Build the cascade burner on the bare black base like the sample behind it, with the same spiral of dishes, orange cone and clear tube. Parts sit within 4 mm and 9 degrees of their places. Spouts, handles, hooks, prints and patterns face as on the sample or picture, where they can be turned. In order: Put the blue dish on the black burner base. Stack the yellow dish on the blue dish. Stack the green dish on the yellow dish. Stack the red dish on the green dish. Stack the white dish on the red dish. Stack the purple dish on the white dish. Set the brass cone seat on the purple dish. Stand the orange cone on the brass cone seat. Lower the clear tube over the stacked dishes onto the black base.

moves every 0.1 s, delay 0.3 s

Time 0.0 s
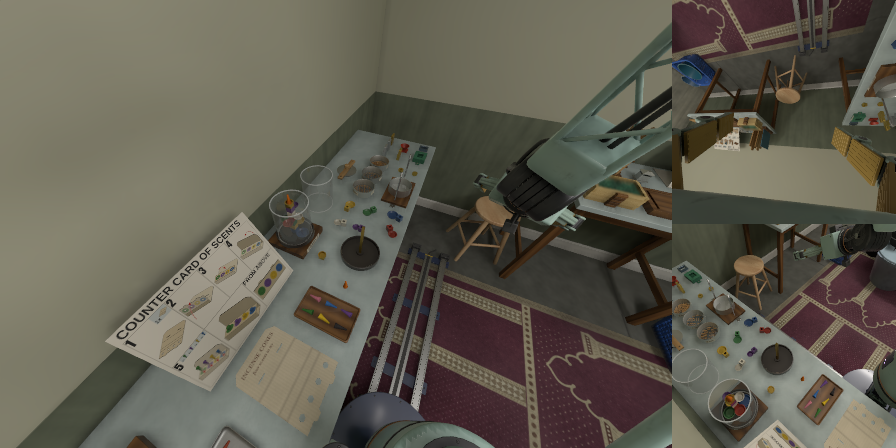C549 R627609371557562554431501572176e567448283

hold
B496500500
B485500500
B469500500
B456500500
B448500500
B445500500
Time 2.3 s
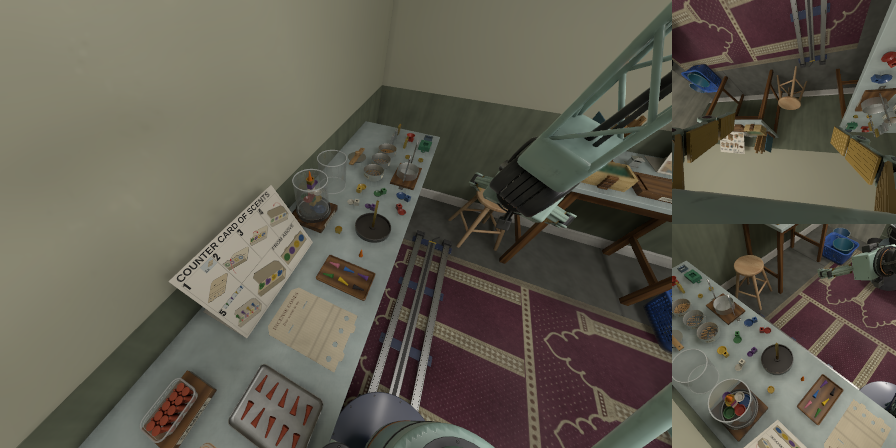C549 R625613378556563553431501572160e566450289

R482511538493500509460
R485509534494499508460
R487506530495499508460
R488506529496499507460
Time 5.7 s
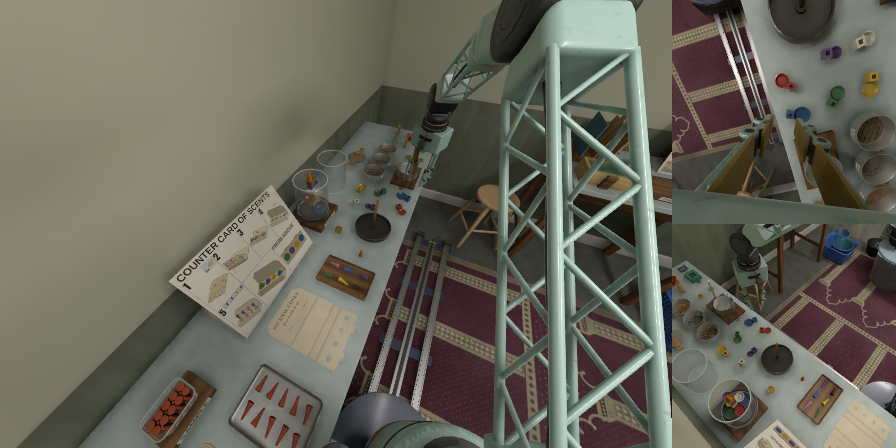C549 R589656459503600503434500575043e571509358

R497529511498497502500
R497534511498495502500
R498530509
R499521505501498501500
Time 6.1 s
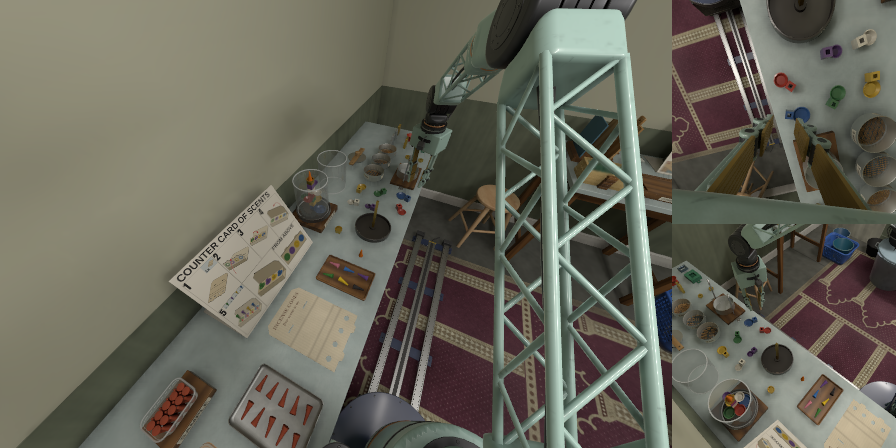C549 R588661461502600501434500575043e572515362

R500508502
R500503501501500500500
hold
hold
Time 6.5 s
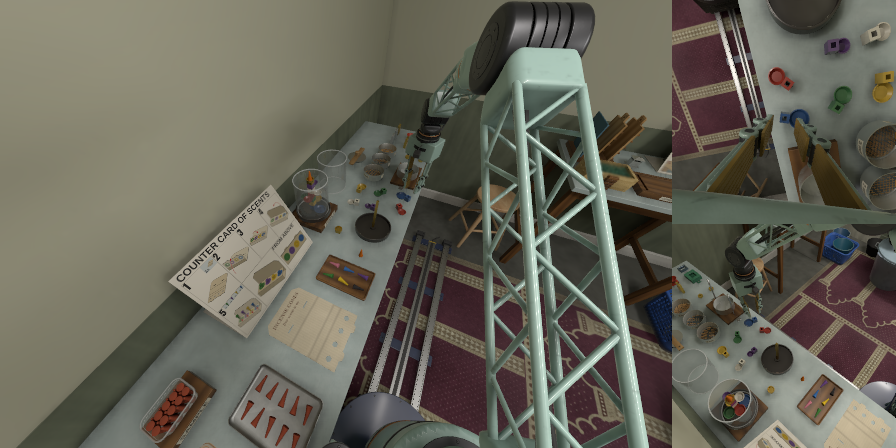C549 R588671464500600500430500571043e572523367

R500508499
R500516499
R499525499
R499526499
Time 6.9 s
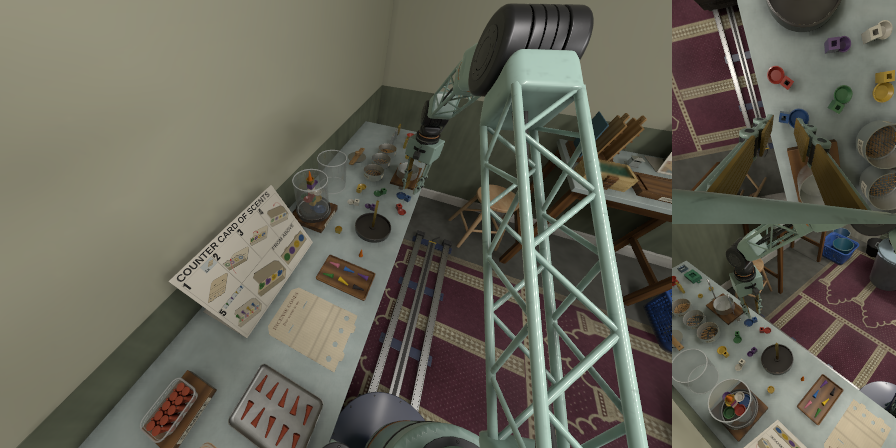C549 R588672464500600500430500572043e572523367

R500522500
R500516500
R500508500
hold
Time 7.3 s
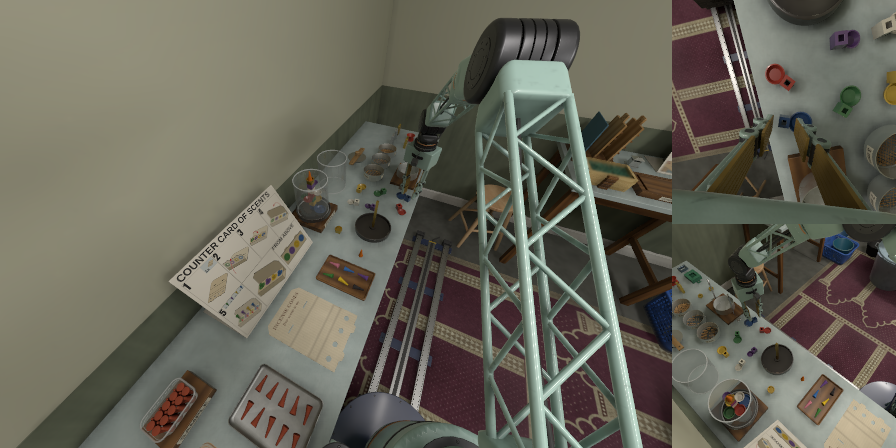C549 R587682464500600500430500572043e573529369

hold
R500500500500500500469
hold
hold
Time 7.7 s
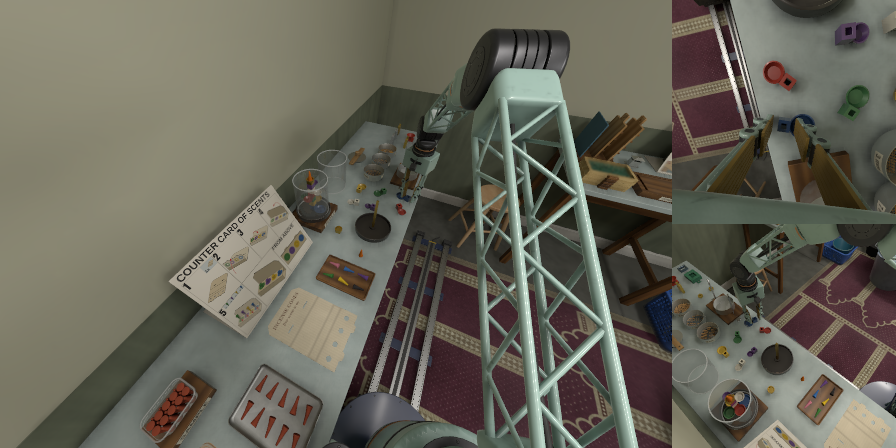C549 R587685464500600500430500572043e573530370

hold
hold
hold
hold
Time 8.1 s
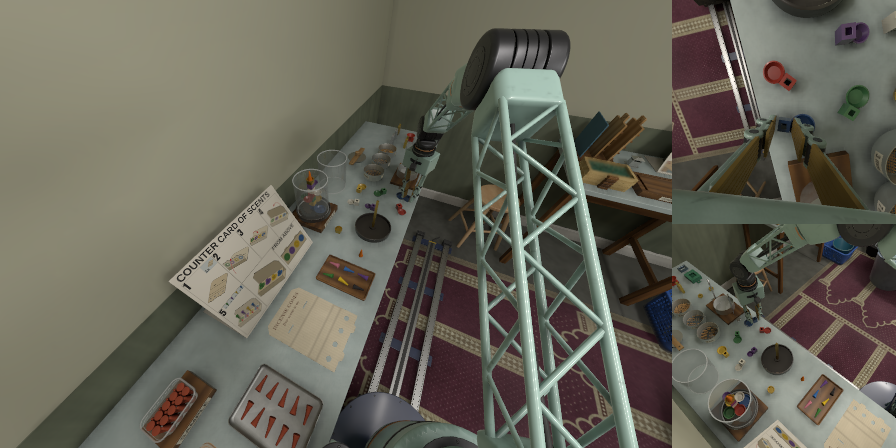C549 R587685464500600500430500572022e573530370

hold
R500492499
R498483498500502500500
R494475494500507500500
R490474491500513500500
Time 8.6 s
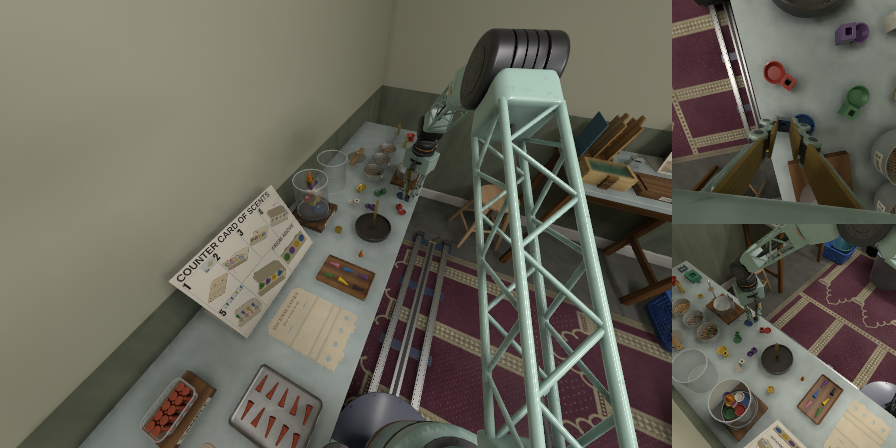C549 R587684464500600500430500572022e573530369

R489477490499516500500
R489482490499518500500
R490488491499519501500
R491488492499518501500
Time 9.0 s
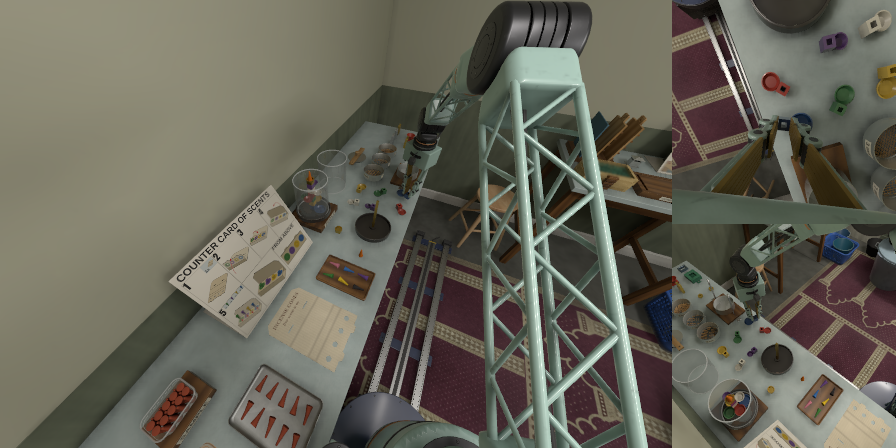C549 R584674461500600501443499582022e570520365

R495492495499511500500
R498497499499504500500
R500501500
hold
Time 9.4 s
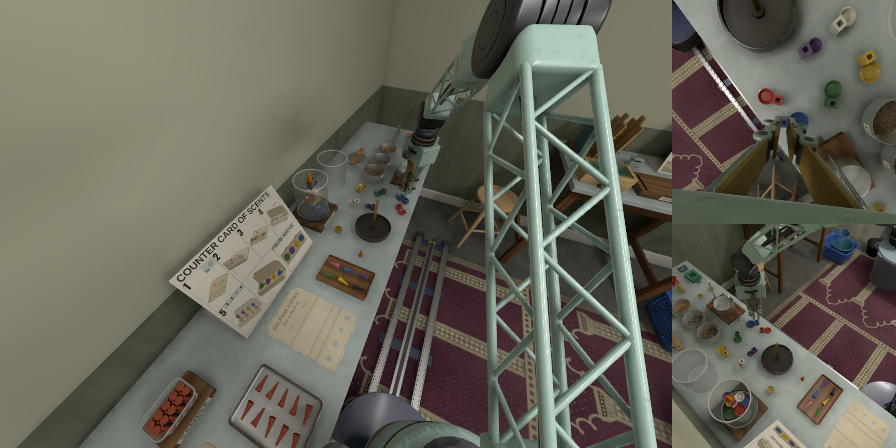C549 R580669457500600501464499593012e568514362

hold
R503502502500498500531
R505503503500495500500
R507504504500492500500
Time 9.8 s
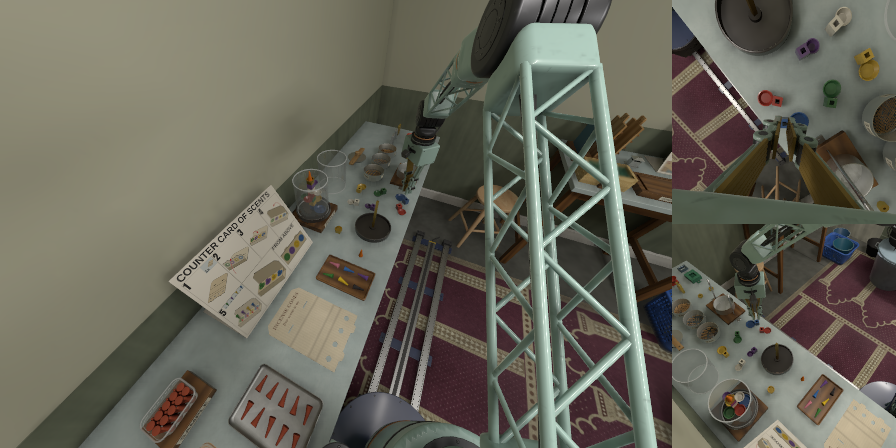C549 R580669457500600500465500594012e568515362

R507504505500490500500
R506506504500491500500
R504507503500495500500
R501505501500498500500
